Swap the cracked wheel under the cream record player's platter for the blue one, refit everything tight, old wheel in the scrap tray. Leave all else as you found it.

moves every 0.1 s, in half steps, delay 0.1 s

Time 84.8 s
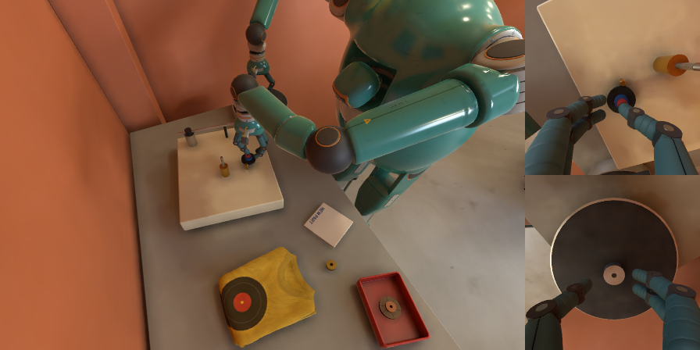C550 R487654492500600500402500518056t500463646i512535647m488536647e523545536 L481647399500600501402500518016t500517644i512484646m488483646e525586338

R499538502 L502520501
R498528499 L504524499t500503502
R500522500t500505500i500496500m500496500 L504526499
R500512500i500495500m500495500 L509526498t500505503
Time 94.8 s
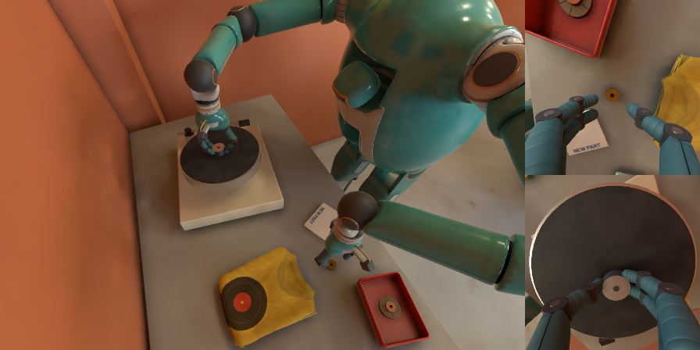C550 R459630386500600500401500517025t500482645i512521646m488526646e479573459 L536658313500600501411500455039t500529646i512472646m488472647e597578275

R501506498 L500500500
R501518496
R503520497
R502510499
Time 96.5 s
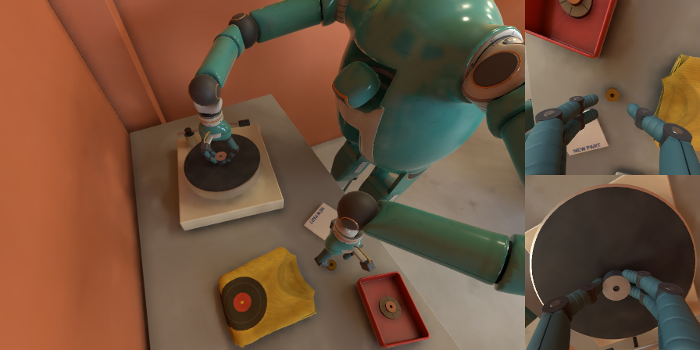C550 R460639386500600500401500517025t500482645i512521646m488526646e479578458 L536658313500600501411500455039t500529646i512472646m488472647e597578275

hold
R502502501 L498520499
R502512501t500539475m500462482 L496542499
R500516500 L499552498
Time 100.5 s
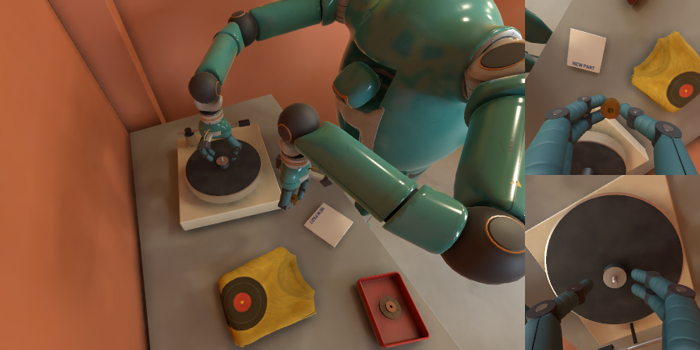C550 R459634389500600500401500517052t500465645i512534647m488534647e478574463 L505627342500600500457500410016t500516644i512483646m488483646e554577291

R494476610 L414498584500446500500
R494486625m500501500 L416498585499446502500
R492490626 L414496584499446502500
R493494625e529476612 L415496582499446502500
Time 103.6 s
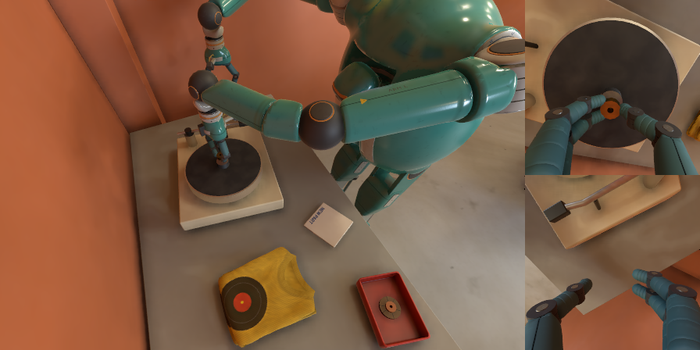C550 R455627466500600500401500517056t500463646i512536647m488535647e502559524 L459637387500600499552499415016t500516644i512483646m488483646e522578347

hold
L500504500
L500510500
L500512500
L500510500
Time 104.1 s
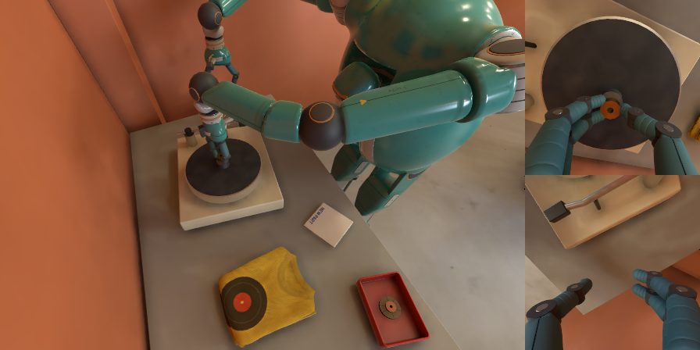C550 R455627466500600500401500517056t500463646i512536647m488535647e502559524 L459638387500600499552499415016t500516644i512483646m488483646e522578347

L500506500
hold
hold
L500502500500548500500
L501502498500596500500
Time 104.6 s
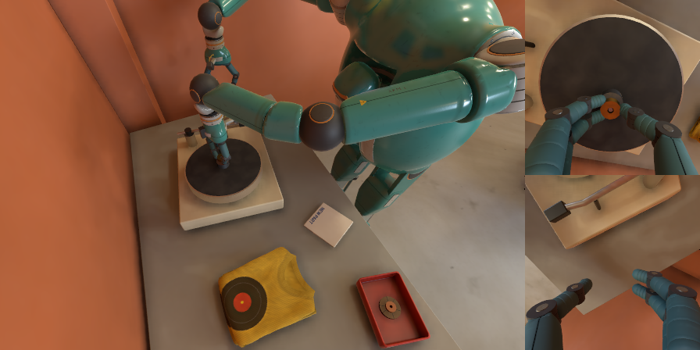C550 R455627466500600500401500517056t500463646i512536647m488535647e502559524 L459639387500600500552500415016t500517644i512483646m488483646e522579347

L499502498500614500500
L498502499500616500500
L498500499498616499500
L498502499498616499500
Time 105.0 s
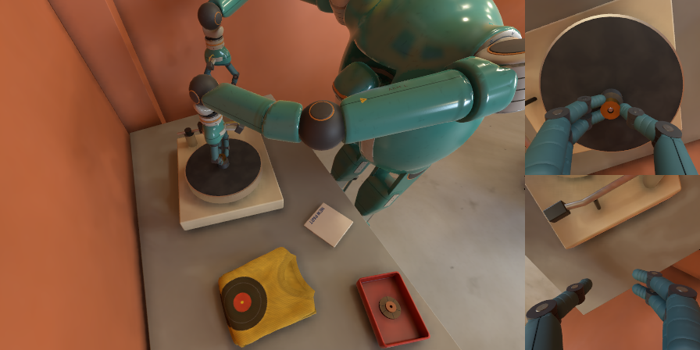C550 R455627466500600500401500517056t500463646i512536647m488535647e502559524 L459639387500600501479500402016t500517644i512483646m488483646e522577346

L500502500500616500500
L500500500499616502500
L500502500498616501500
L500502500498616499500
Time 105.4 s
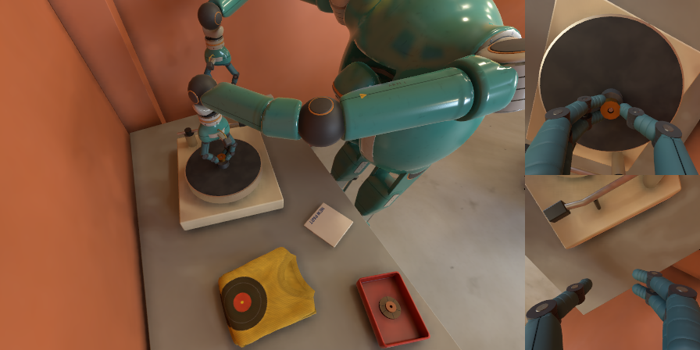C550 R455627466500600500401500517056t500463646i512536647m488535647e502559524 L458639387500600501407500463016t500517645i512483646m488484646e521575347

L500502500500616500500
L500502500500616500500
L502502501499616502500
L502502501499616502500
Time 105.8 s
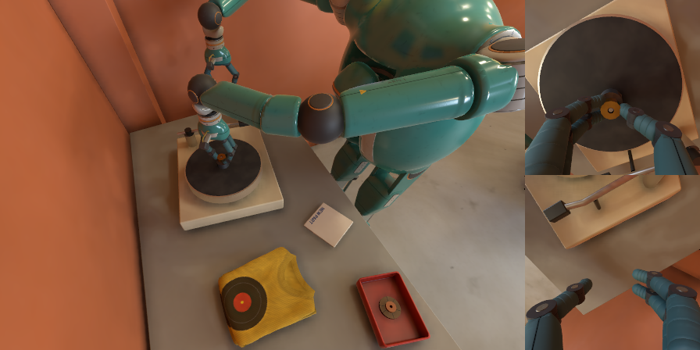C550 R455627466500600500401500517056t500463646i512536647m488535647e502559524 L458639387500600501407500537016t500517645i512483646m488484646e521574348

L502502501498616499500
L502502501498614499500
L502502501500616500500
L502502499500616500500
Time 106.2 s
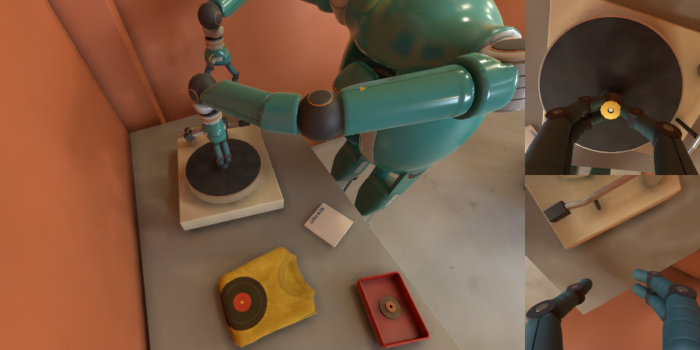C550 R455627466500600500401500517056t500463646i512536647m488535647e502559524 L458639388500600500477500597016t500517645i512483646m488484645e521573348

L502502499500616500500e501504496
L502502499500616500500
L502502499500616500500
L502502499500614500500
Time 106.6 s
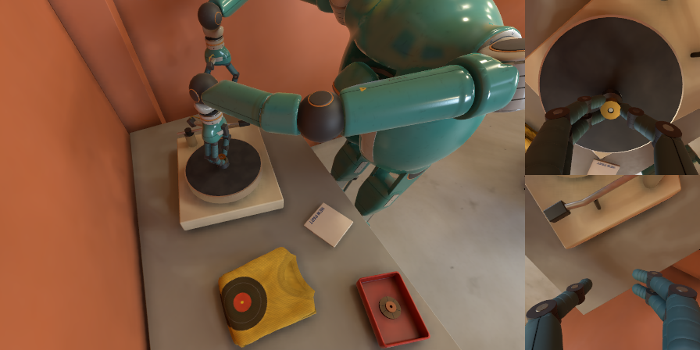C550 R455627466500600500401500517056t500463646i512536647m488535647e502559524 L459639388500600500551500586016t500517645i512483646m488484645e521573348

L502502499500616500500
L501500498500616500500
L501502496500616500500
L501502496500608500500
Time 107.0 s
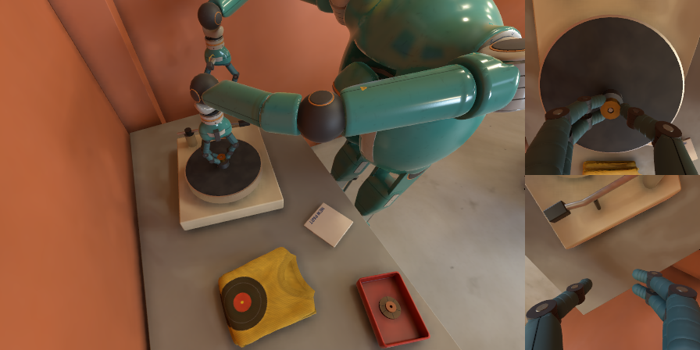C550 R455627466500600500401500517056t500463646i512536647m488535647e502559524 L459639387500600500600500508016t500517645i512483646m488484646e521572346

L501502498500568500500
hold
L500500500500504500500
hold
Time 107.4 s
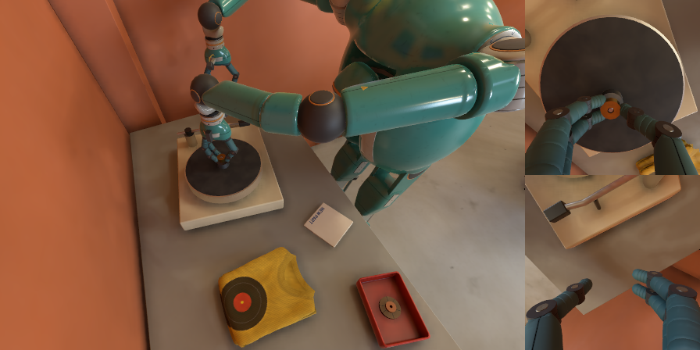C550 R455627466500600500401500517056t500463646i512536647m488535647e502559524 L459639387500600500594500467016t500517645i512483646m488484646e521572346

Lt500486495i500512496m500511497
Lt500495499i500504499m500504499
Lt500501500i500499500m500499500
Lt500502500i500498500m500498500
Lt500503500i500497500m500497500
Lt500503500i500497500m500497500
L500502500i500497500
hold
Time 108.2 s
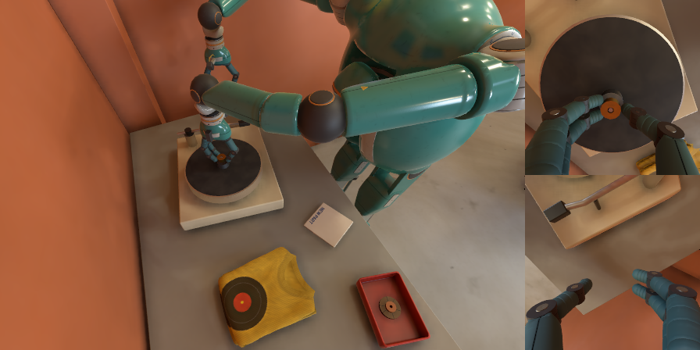C550 R455627466500600500401500517056t500463646i512536647m488535647e502559524 L459639387500600500594500467026t500522645i512478646m488479646e521572346

Lt500502500i500499500m500499500
Lt500502500m500498500
L500500500500492500500t500504500i500498500m500497500
L500496500500452500500m500497500
L499494502501410498500i500498500
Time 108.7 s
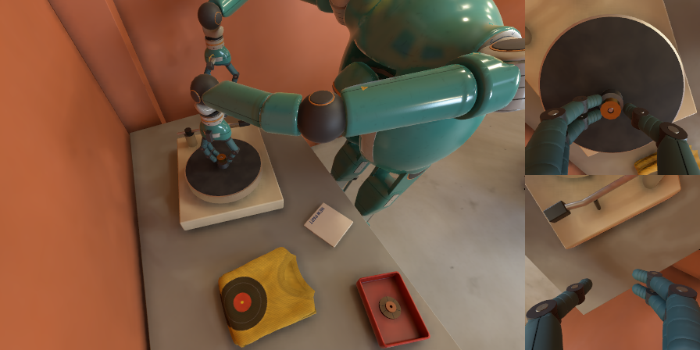C550 R455627466500600500401500517056t500463646i512536647m488535647e502559524 L459639387500600500596500474030t500524645i512477646m488477646e521572346

L498494501501390498500
L499498502500386500500
L500500500500384500500i500499500m500499500e502508501
L498500499500384500500
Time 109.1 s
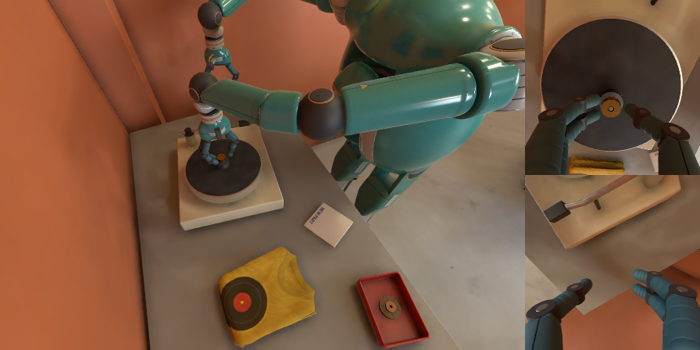C550 R455627466500600500401500517056t500463646i512536647m488535647e502559524 L459638387500600500579500561033t500526645i512475646m488476646e521572347

L498502501500384500500
L498500501500384500500
L500500500500386500500
L500500500500386500500
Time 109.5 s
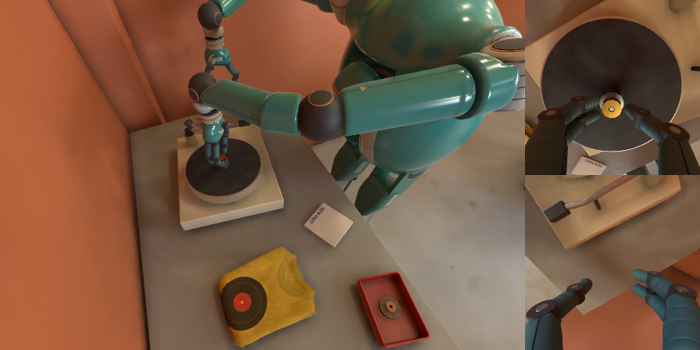C550 R455627466500600500401500517056t500463646i512536647m488535647e502559524 L459638387500600500505500600034t500526645i512475646m488475646e521573348

L500500500500384500500
L498500499500384500500
L498500499500384500500
L500500500500384500500
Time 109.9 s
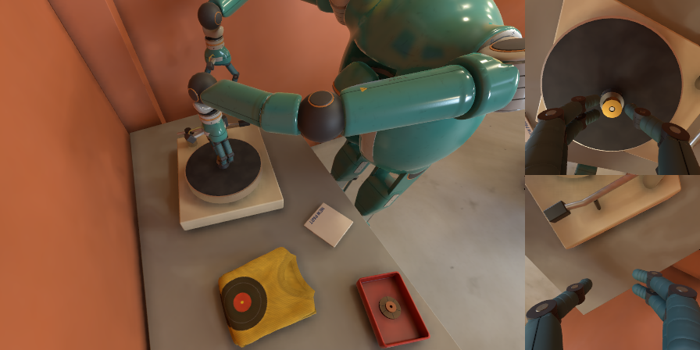C550 R455627466500600500401500517056t500463646i512536647m488535647e502559524 L458638387500600500428500569034t500526645i512475646m488475646e521573348

L500500500500386500500e502512499
L499500498500386500500
L501502498500384500500
L500500500500384500500
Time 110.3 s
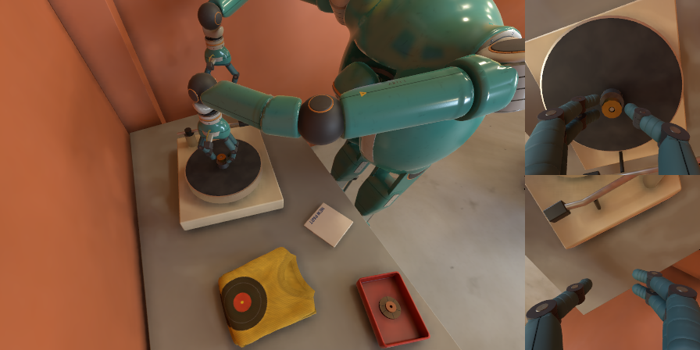C550 R455627466500600500401500517056t500463646i512536647m488535647e502559524 L458638387500600500400500501034t500526645i512475646m488475646e521575348

L500500500502384501500
L500500500500384500500
L501500498500384500500
L502500501500386500500
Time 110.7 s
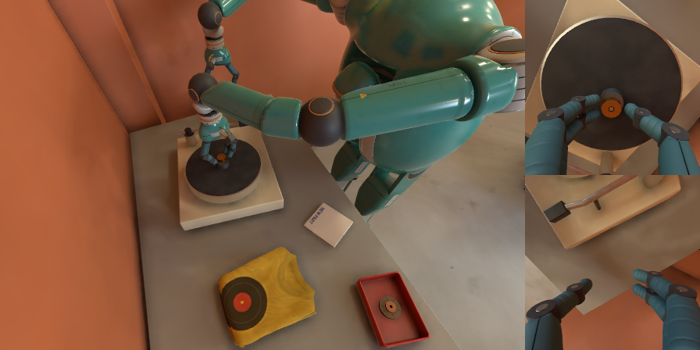C550 R455627466500600500401500517056t500463646i512536647m488535647e502559524 L458638387500600500434500425034t500526645i512475646m488475646e522576347

L502500499500386500500t500495498i500504499m500504499
L502500501500386500500t500499500i500502500m500502500
L502500501502384501500t500493498i500506499m500505499
L502500501502392501500t500499501i500502501m500501501
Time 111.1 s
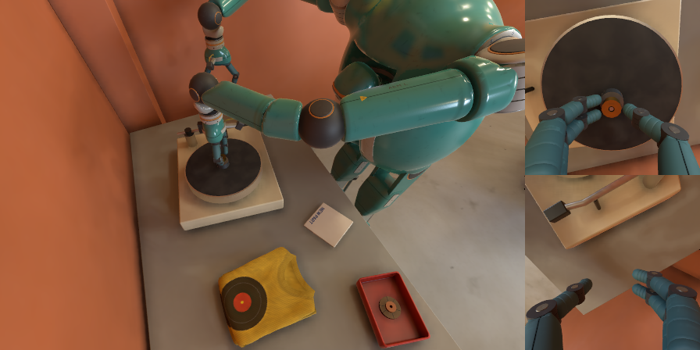C550 R455627466500600500401500517056t500463646i512536647m488535647e502559524 L459638387499600500524500403028t500523645i512477646m488477646e522577347

L501500498500432500500t500497501i500504501m500503501
L500500500500476500500t500498502i500503501m500503501
L499500502500496500500t500497501i500505500m500505500
Lt500497499i500503499m500503499
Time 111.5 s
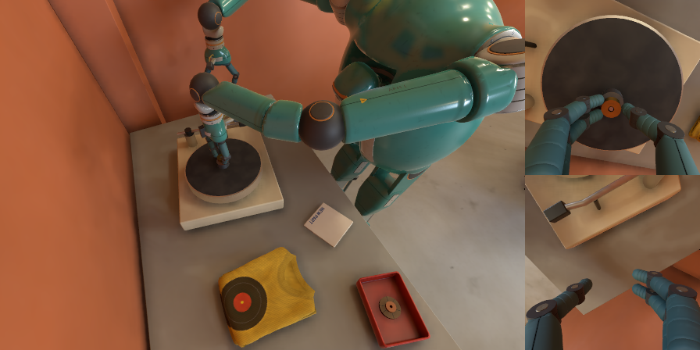C550 R455627466500600500401500517056t500463646i512536647m488535647e502559524 L459638387499600500553500415022t500520646i512481647m488481647e522578347

Lt500483492i500514494m500513495
L500500500500508500500t500471484i500523489m500522490
L500500500500548500500t500469483i500525489m500523490
L498498499500590500500t500469483i500525489m500523490
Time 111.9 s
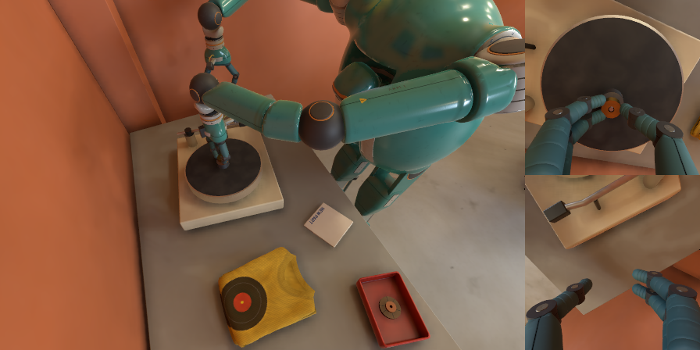C550 R455627466500600500401500517056t500463646i512536647m488535647e502559524 L459639387500600500547500412016t500517644i512483646m488484645e522578347

L498498499500610500500t500469482i500525489m500524489
R500500500 L498498499500616500500
L498498501500616500500t500469483
L499498502498616499500
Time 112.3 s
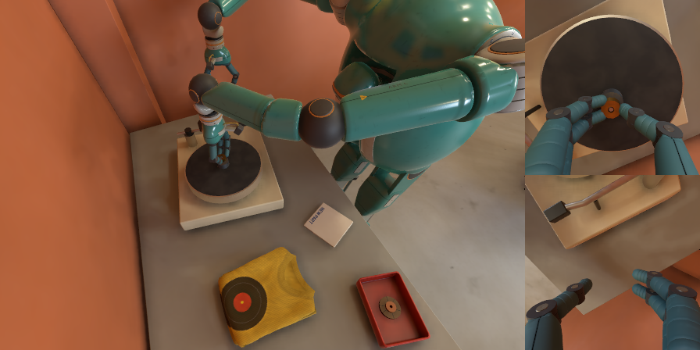C550 R455627466500600500401500517056t500463646i512536647m488535647e502559524 L458639387500600501458500409015t500517644i512484646m488484645e522576347

L499498502498616501500t500470483i500524489m500523490
L499498502500616500500e501502502
L501498502500616500500
L501498502500616500500t500471484i500523490m500522490
